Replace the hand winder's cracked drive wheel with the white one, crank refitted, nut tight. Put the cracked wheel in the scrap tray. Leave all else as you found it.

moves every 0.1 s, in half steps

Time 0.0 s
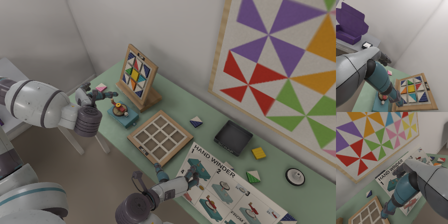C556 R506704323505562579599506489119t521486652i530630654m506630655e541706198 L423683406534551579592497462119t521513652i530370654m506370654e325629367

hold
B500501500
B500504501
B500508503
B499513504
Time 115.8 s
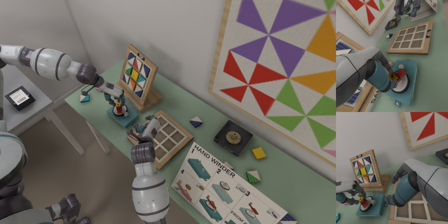C556 R467734395449557564578501562028t521524653i522591655m509554592e483762244 L423752440500600501400500508011t522464653i523420655m509444578e288669451

L500500500498556499500t501486496i503516495
L500500500498558501500
L500500500498566501500
L500500500500574500500i502517495
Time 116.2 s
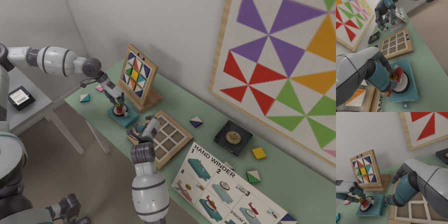C556 R466734395449557564578501562028t521524653i522591655m509554592e483762244 L423752440500600500413500549012t522464653i524420655m509444578e292677455

L500500500501580502500t500485496
L500500500501590502500
L500500500499602502500
L502500499499610502500i503517495
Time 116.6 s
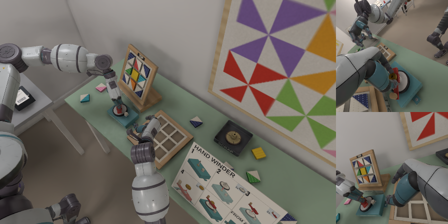C556 R466734395449557564578501562028t521524653i522591655m509554592e483762244 L423752440502600500461501592011t522464653i523420655m509444578e307681458

L502500499501612504500
L502500499503614503500
L501500498503614503500
L499502498504614505500
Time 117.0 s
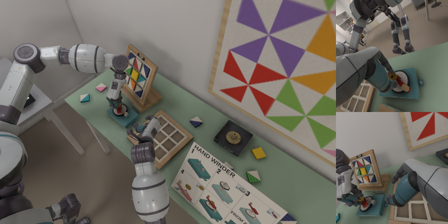C556 R466734395449557564578501562028t521524653i522591655m509554592e483762244 L423752440502600498541500591012t522465653i524421655m509444578e330680456

L500500500506614505500t501483495
L501500498505614503500
L499500498505612503500t501487496i502513496e548490486
L499500498505592503500t500495499i501505499
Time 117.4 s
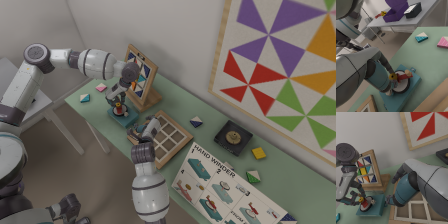C556 R467734395449557564578501562028t521524653i522591655m509554592e483762244 L423752439501600498595500532012t523465653i524421655m509444578e343678453

L499500498505566503500t499500500i500499500
L500500500504536501500t499500500
Lt499500500i500499500
L501500502504484499500t499501500
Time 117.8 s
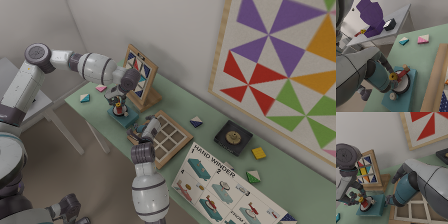C556 R466734395449557564578501562028t521524653i522591655m509554592e483762244 L423752439500600499600500501014t523466653i524419655m509444578e345677452

L501498502502458499500t499503500i500498500
L501496502500426500500t499504500i499496500
L501496502500402500500e470514511
L501498502500390500500t499501500m500501504
